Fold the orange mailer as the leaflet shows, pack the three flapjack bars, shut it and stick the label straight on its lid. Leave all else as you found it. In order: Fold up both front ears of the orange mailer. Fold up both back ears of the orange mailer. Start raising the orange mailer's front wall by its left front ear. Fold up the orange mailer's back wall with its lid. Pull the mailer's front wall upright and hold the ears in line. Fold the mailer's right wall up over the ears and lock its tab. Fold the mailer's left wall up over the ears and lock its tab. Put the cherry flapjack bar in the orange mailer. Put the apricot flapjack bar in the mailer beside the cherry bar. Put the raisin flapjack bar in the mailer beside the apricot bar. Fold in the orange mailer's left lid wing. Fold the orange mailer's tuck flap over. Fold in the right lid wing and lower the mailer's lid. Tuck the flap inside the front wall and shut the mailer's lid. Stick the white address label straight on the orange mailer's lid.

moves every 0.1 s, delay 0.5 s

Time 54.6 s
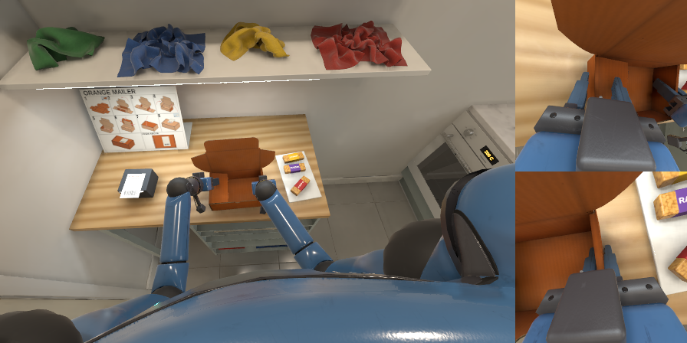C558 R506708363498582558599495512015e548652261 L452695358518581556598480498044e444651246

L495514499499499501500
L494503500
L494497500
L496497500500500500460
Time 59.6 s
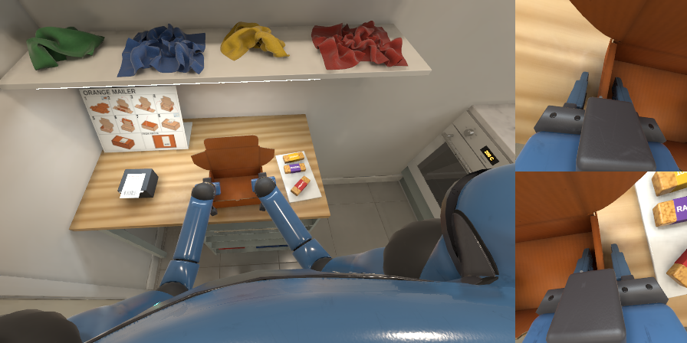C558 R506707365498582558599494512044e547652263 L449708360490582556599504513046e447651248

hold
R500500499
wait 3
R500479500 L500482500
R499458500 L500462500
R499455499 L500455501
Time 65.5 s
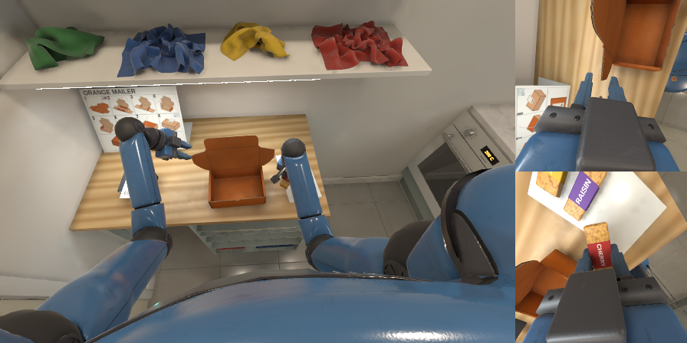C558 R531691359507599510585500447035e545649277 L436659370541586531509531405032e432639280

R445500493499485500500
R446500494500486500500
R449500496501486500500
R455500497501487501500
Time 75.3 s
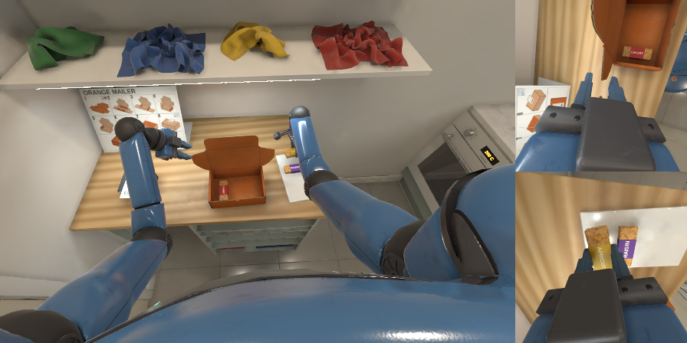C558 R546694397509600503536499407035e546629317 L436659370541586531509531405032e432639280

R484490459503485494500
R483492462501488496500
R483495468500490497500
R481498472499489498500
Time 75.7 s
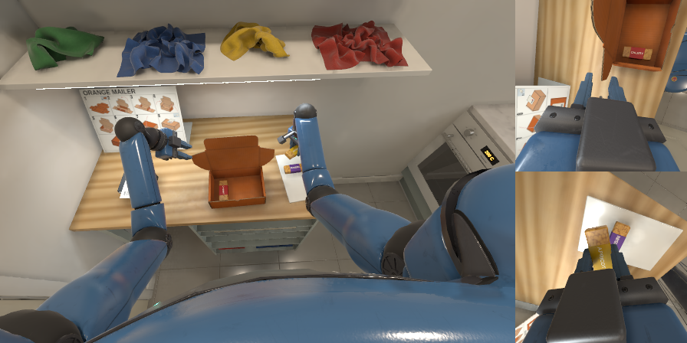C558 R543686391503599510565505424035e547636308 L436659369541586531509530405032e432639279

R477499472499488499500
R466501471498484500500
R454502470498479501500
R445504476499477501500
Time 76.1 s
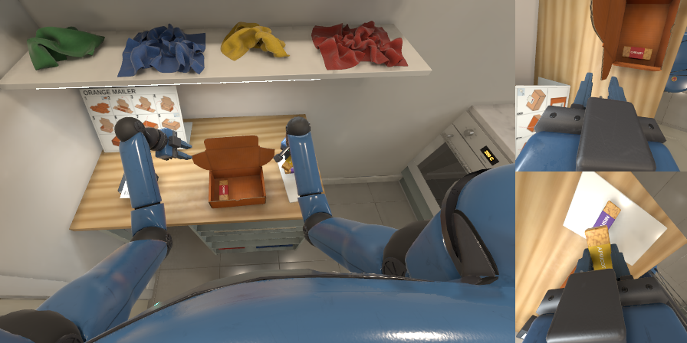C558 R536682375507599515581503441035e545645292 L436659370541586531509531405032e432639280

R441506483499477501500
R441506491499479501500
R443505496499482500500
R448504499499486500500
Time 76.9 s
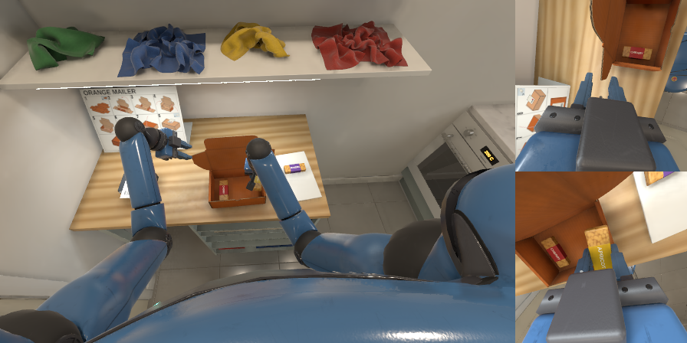C558 R498685356500599515600501492035e538648280 L436659370541586531509531405032e432639280

R496532499
R500541500
R501544500
R501534500
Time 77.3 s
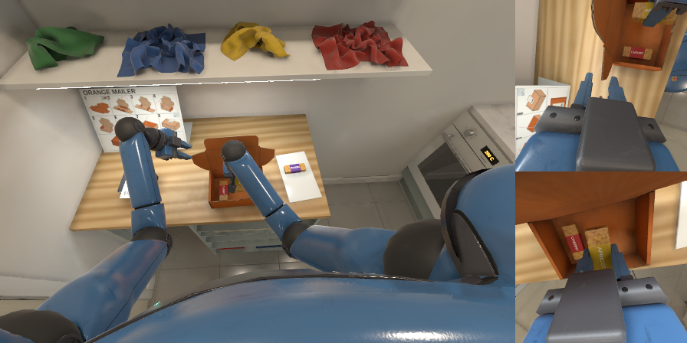C558 R481687355499599514600499508035e529645284 L436659370541586531509531405032e432639280

R501519499500500500518
R500508500
hold
hold
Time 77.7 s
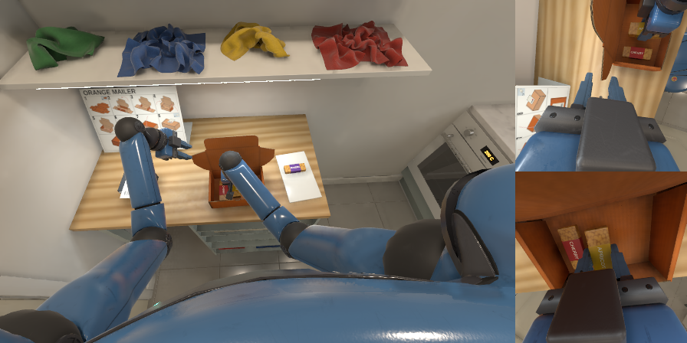C558 R478703355499599513600500509035e528645285 L436659370541586531509531405032e432639280

hold
hold
hold
hold
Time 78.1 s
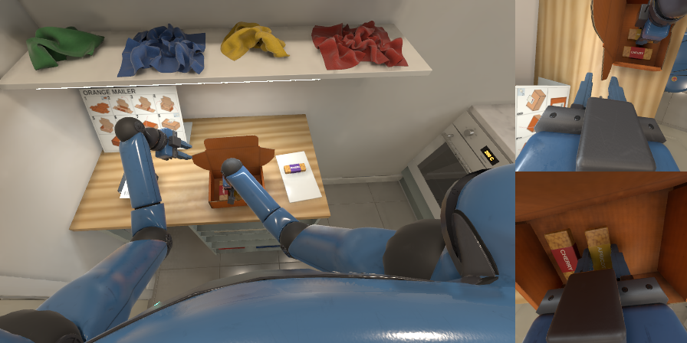C558 R478711355499599513600499509035e528644285 L436659370541586531509531405032e432639280

R500476499
R500454500
R500448500
R502453501501500500500
R511467510507500501500
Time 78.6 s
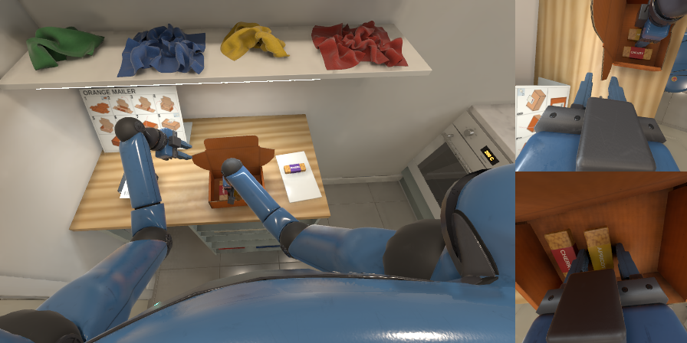C558 R478711355499599513600500509053e528644285 L436659370541586531509531405032e432639280

R521479519512501503500
R530479517512500504500
R537472509510497504500
R541465500508496504500
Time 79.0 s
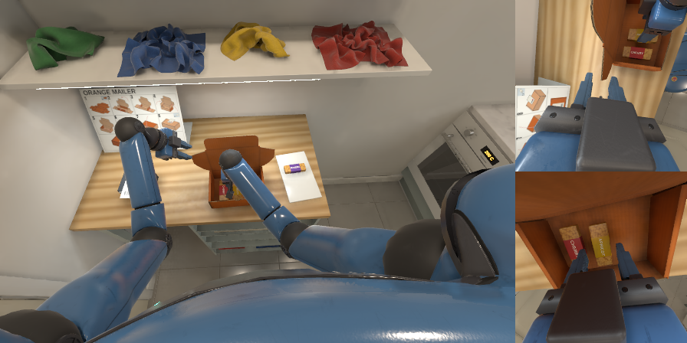C558 R478695355499599514600500509053e528645285 L436659370541586531509531405032e432639280

R542460494506496504500
R540460492505497504500
R536463496504499504500
R532469506503504504500
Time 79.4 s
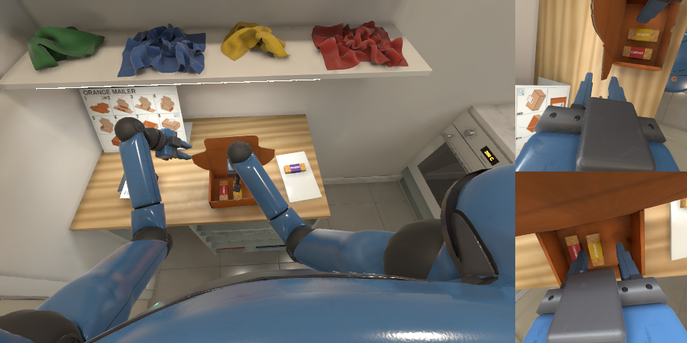C558 R487683361495596527600503509053e534647281 L436659370541586531509531405032e432639280

R530475518502509504500
R525483530502514504500
R521491540501518505500
R518499547499522507500
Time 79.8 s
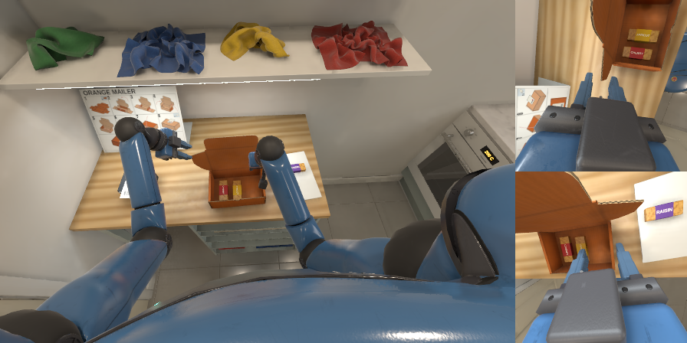C558 R504667360487592537599508515053e542650274 L436659370541586531509531405032e432639280

R516505550498525508500
R515511546497527509500
R515517538495527511500
R515524524492526512500
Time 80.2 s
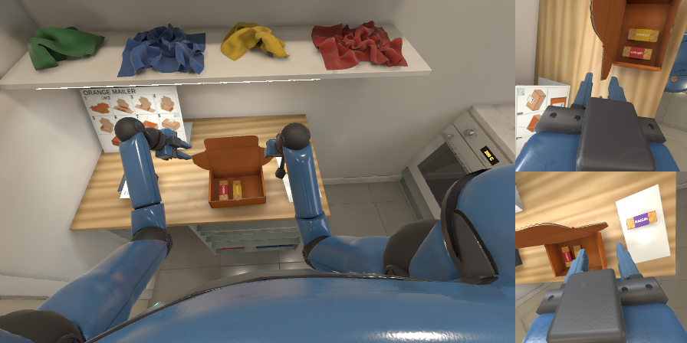C558 R517655367486590542599514503053e544649279 L436659370541586531509531405032e432639280

R516529510490525513500
R516534495488524511500
R516537485486523508500
R517539481485524504500
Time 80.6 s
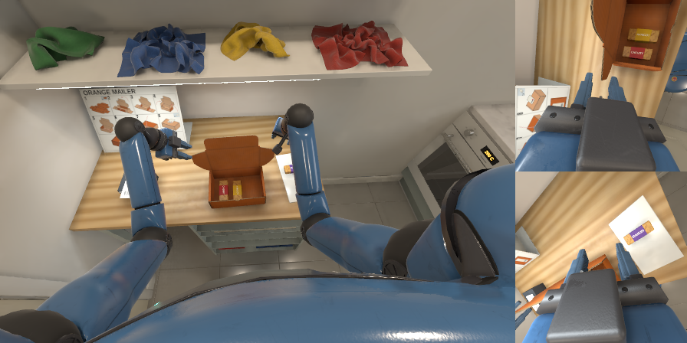C558 R525657387491590543591525467053e544644293 L436659370541586531509531405032e432639280

R518538481484524499500
R516533485486522494500
R514527490490519491500
R513522493492517490500
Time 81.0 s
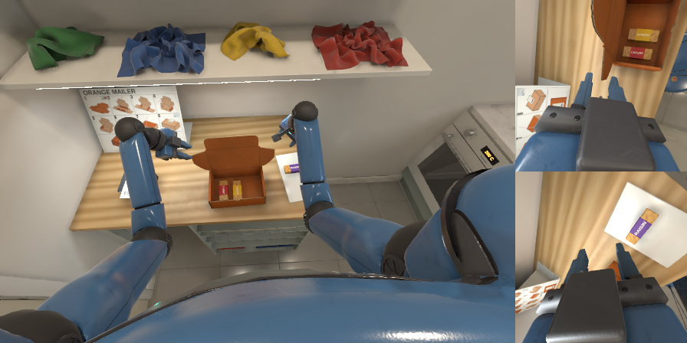C558 R532670393489594533566532432053e546642298 L436659370541586531509531405032e432639280

R513518494494514491500
R509511496496509493500
R504505498498505496500
R501501499
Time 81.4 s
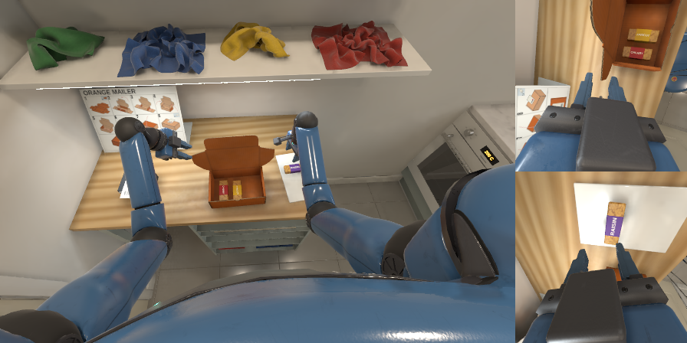C558 R539686385498599514537514408053e547641299 L436659370541586531509531405032e432639280

hold
hold
hold
R500500500
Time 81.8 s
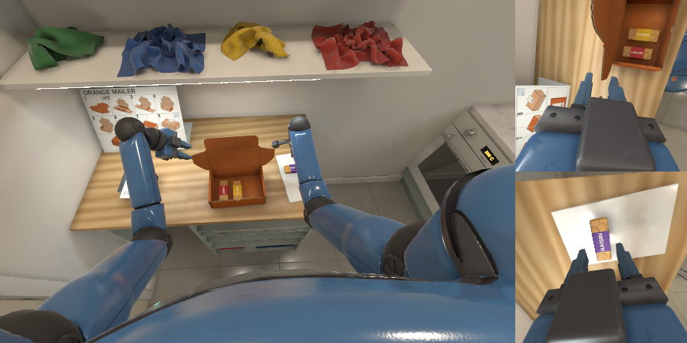C558 R545694383513599503518501402053e546640302 L436659370541586531509531405032e432639280

R500502500
R500511500
R501521501500501500500
R501527501
R500527501
R500521500
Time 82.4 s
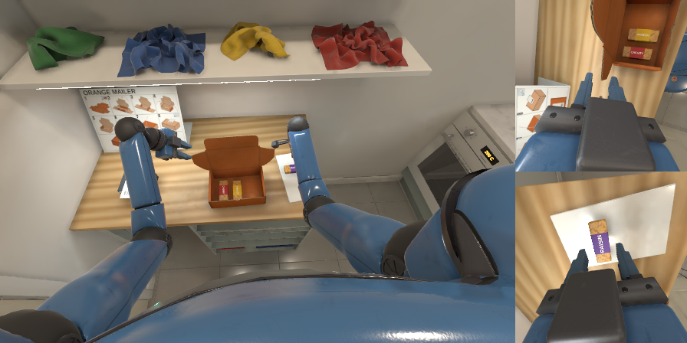C558 R545695383514599502516500401053e546640302 L436659370541586531509531405032e432639280

R500512500500500500480
R500505500
hold
R500500499
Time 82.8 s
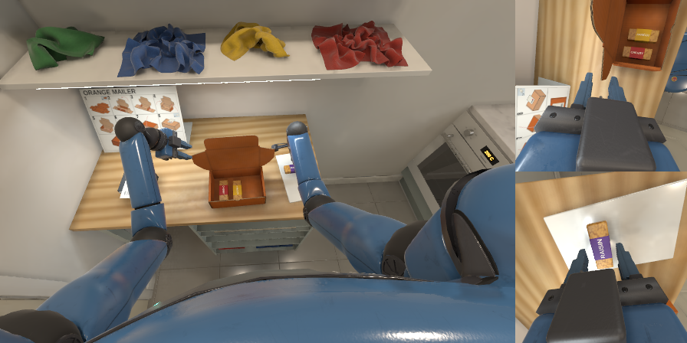C558 R545703383514599502515500401053e546639303 L436659370541586531509531405032e432639280

hold
hold
R500500500500500500496
hold
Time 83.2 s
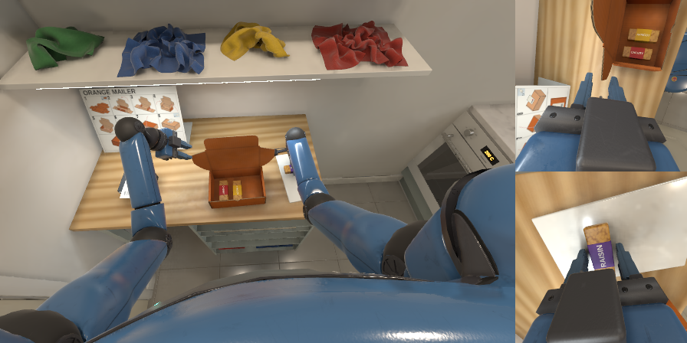C558 R545710383514599502515499401048e545638304 L436659370541586531509531405032e432639280

hold
R500487500
R500476500
R502473499500499501500
R505477496500497503500
R510485492500492506500
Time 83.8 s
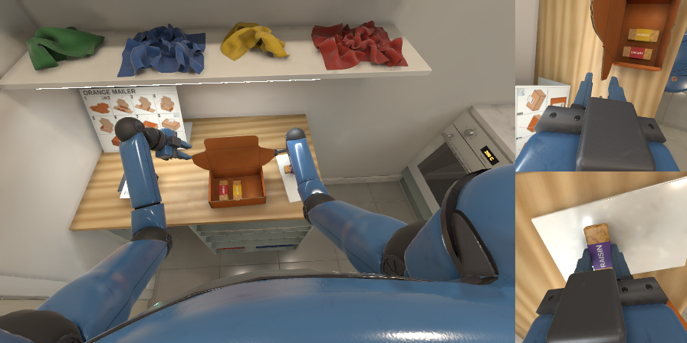C558 R545710383514599502515500401036e546639304 L436659370541586531509531405032e432639280

R514493488501487508500
R511494484502483508500
R503492480502480506500
R484490476501477501500
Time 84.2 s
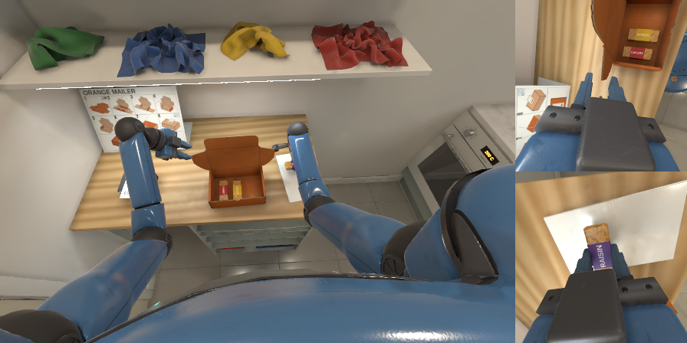C558 R546700383513599502517500401036e546639302 L436659370541586531509531405032e432639280

R466489474500476496500
R460490477500478495500
R463491481499480496500
R467492484499481498500
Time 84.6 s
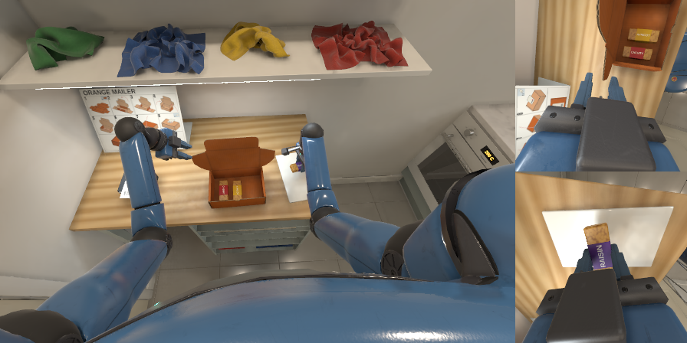C558 R550696377501600506537505407036e550643295 L436659370541586531509531405032e432639280

R469492486500481500500
R466490486501477501500
R460488486501473501500
R455489487501472499500
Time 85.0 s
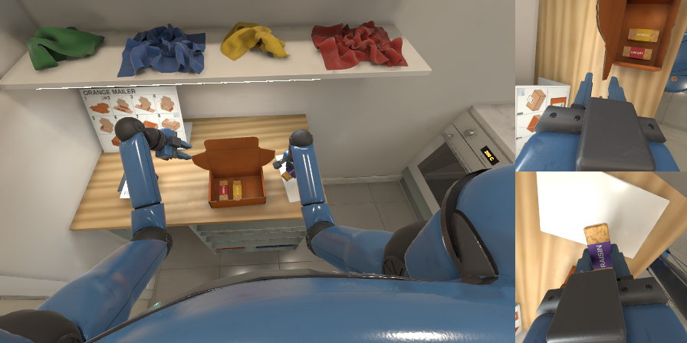C558 R537692367503600507566503425036e547647286 L436659370541586531509531405032e432639280

R452491490502473497500
R454495494502474497500
R460500498502476498500
R470507499502480500500
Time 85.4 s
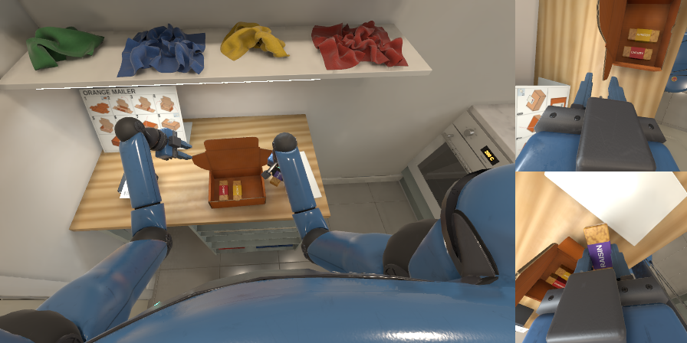C558 R521688360501600508587503452036e543648281 L436659370541586531509531405032e432639280

R480514500502485501500
R490524500501492501500
R497534500
R500542500
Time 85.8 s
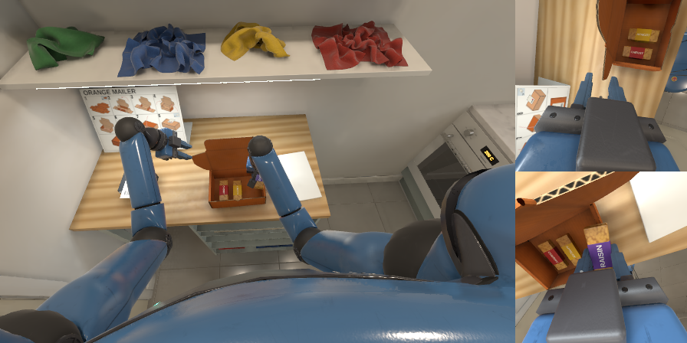C558 R501685357502599512600500491036e538648282 L436659370541586531509531405032e433639280

R500543500
R500532499
R500518499501500500518
R501508499
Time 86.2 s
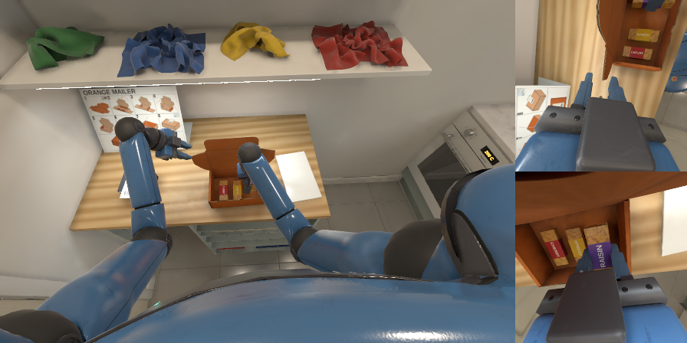C558 R494694357499599513600500509036e535647282 L436659370541586531509531405032e432639280

hold
hold
R500500500
hold
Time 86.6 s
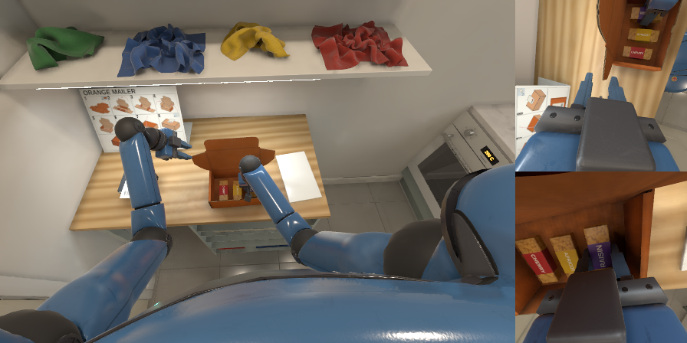C558 R494710357499599514600500509036e536647280 L436659370541586531509531405032e432639280

hold
hold
hold
R500477500
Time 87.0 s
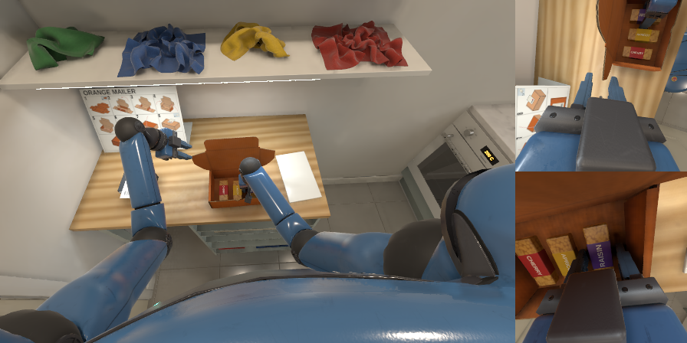C558 R494711357499599514600500509054e536648280 L436659370541586531509531405032e432639280

R500454500
R500446500
R501450500499502502493
R507460503497513509500
R514470506495524516486
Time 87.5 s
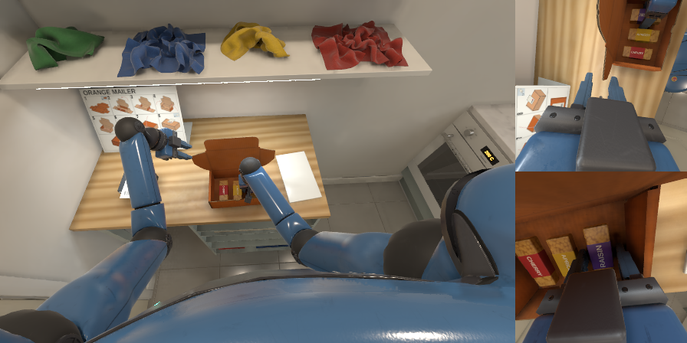C558 R494711357499599514600500509054e536648280 L436659370541586531509531405032e432639280

R518475507493529520500
R519474507492530520483
R523469505491532522500
R526464506491534524500
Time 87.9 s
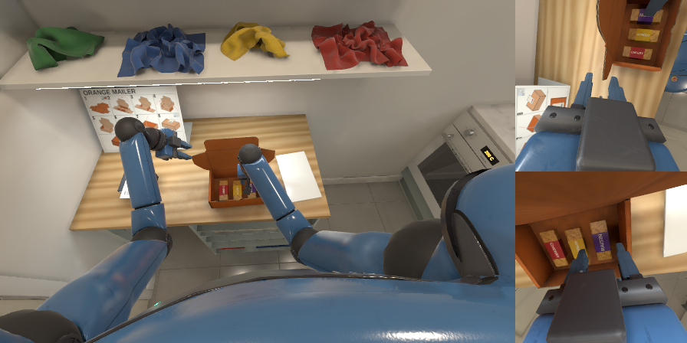C558 R494690357498599514600501508054e536647281 L436659370541586531509531405032e432639280

R528459513489536525500
R527457523487537525500
R522463533483535523500
R516473538481530519500
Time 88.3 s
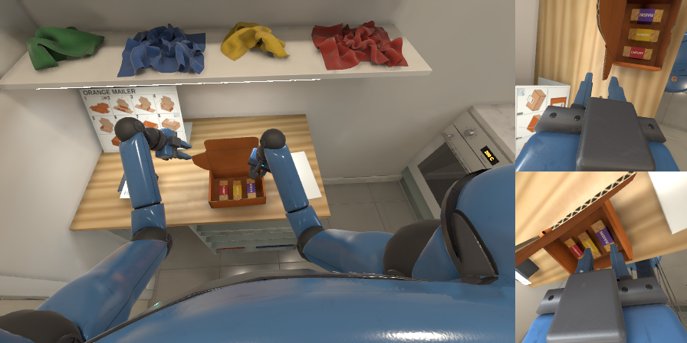C558 R501678359475596510591527467032e541648283 L436659370541586531509531405032e432639280

R510483529486520513500
R505491515493510506500
R501496504497504502500
hold
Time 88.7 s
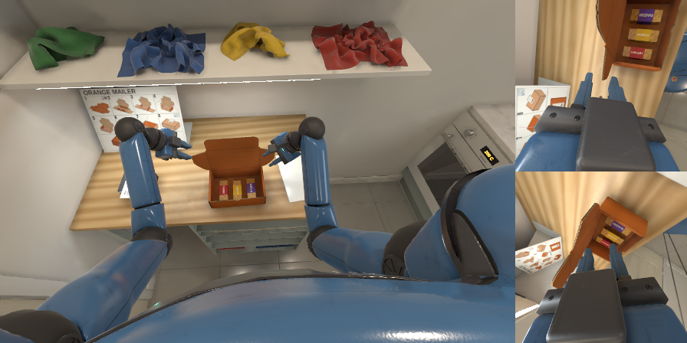C558 R512660366448584516545544422032e549647285 L436659370541586531509531405032e432639280

hold
hold
R484501499495500499500 L503506502495500499500
R467501497489501499500 L506513503490500499500
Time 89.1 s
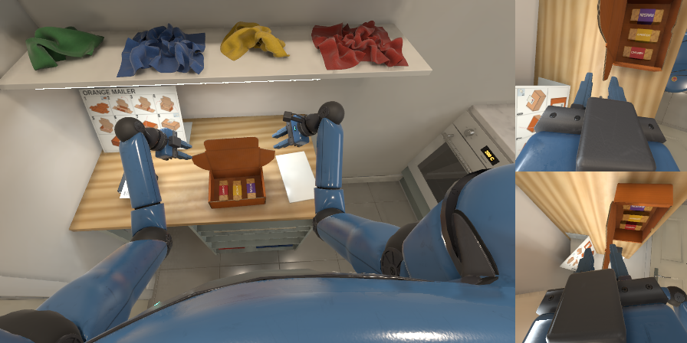C558 R517652377437575518510531405032e552643294 L436659369541586531509530405032e432639279

R460500497489501499500 L507516503490500499500
R461500496493500499500 L507518502492500499500
R462500495496500500500 L508518501494500500500
R465499494497500500468 L509516498496500500468
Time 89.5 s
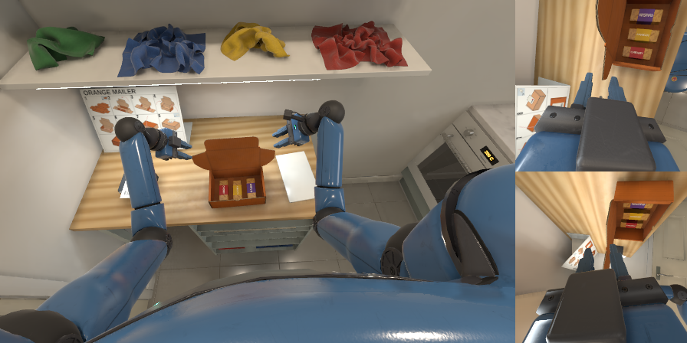C558 R517652378437575518509530405032e552643296 L436659370541586531509531405032e432639280

R480499489497500500500 L506509494497500500500
R495500486496500500500 L503503491496500500500
R501501490
R501500496
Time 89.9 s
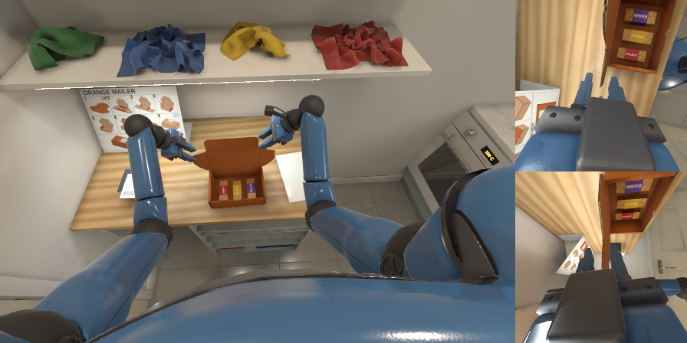C558 R502652376438578508508517402032e546641299 L439666370542589519509517402032e433636284

hold
hold
hold
hold
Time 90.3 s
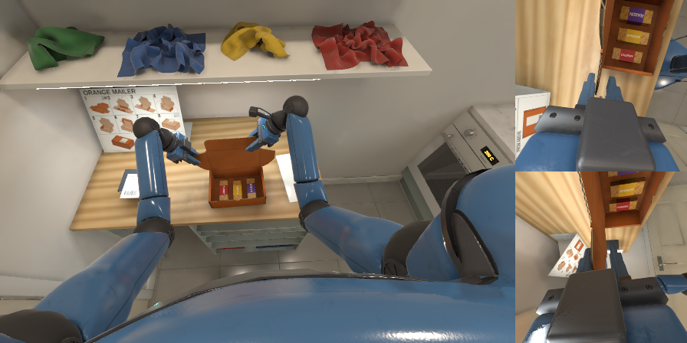C558 R492652372438578504508511401025e543641299 L441670369542590514509511401017e434636285

R500501496519500502500
R500502492538500504500
R501504489545500504500 L500500498
R500506489545500504500
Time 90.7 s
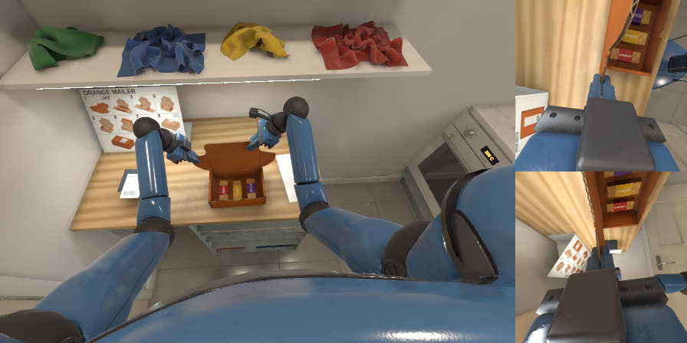C558 R492652371438578503508511401006e542641298 L441670368542590513509510401005e434636285

R500507492542500503500
R500507495538500503500
R499507497534499503500
R499507497532499503500
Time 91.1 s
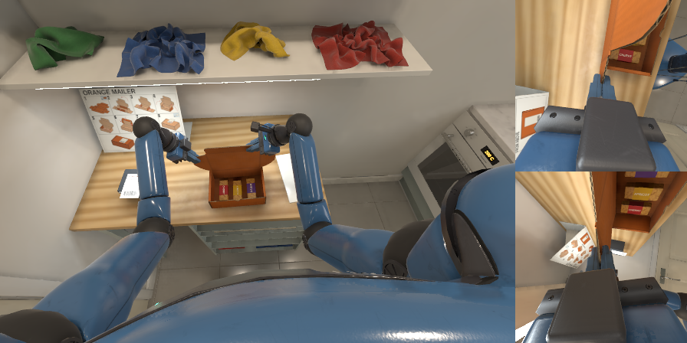C558 R493653369435570530507545411006e545647286 L441670369542590513509510401002e434636285

R499506497526500502500
R499505499521500502500
R499505500519500501500
R499506500518500501500
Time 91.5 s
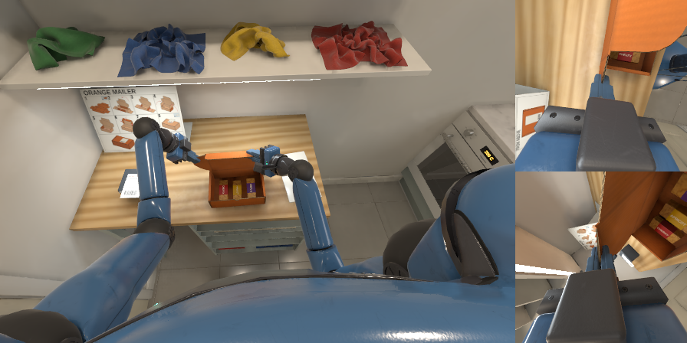C558 R493655366433538564504588452006e551652256 L441670369541590514509511401002e434636285

R499506500517500501500
R499506500517500501500
R498506501518500501500
R498506502520499501500
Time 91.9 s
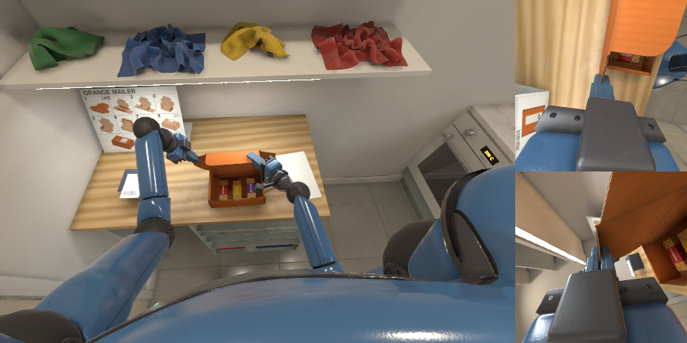C558 R493658365432509573501599488006e553652246 L441670369541590514509511401002e434636285

R498507504524499502500
R498508504528499502500
R498507505528500502500 L501501500499501498500
R498506506527500502500
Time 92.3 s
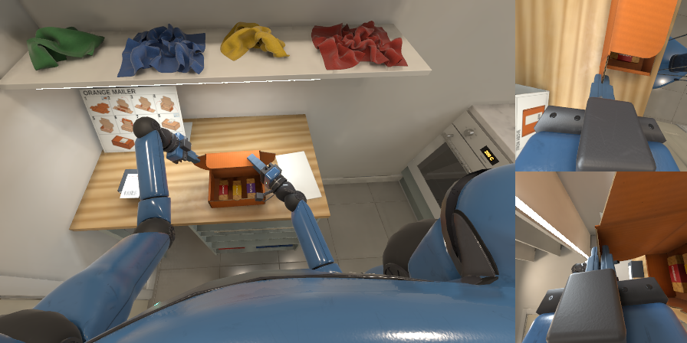C558 R493660365432488573499599515006e553652246 L441670369541590514509511401002e434636285

R498503504518500502500
R498501502506501501525
R498499499491501499500
R498496497479500498500
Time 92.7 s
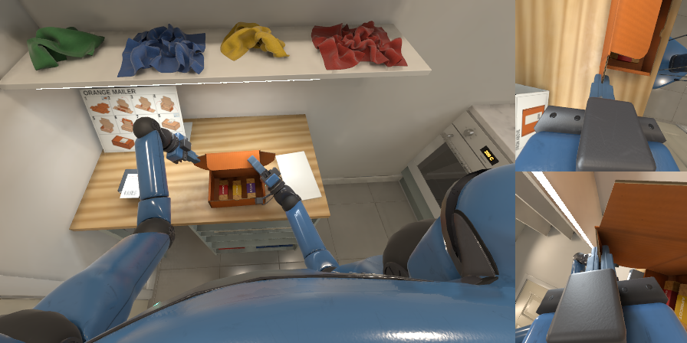C558 R493662366433459562496586551006e550652257 L441670369541590514509511401002e434636285

R500495495473500498500
R503495497474500498500
R506495498475501498500
R514495500477501498500
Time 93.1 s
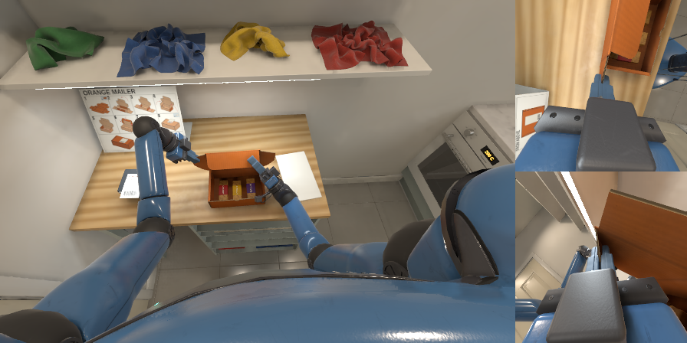C558 R493663367433447553495574567006e547651271 L441670368541590513509510401002e434636285

R530495502480501499500
R542496504483500499500
R547498505486500499500
R543499505493498494500
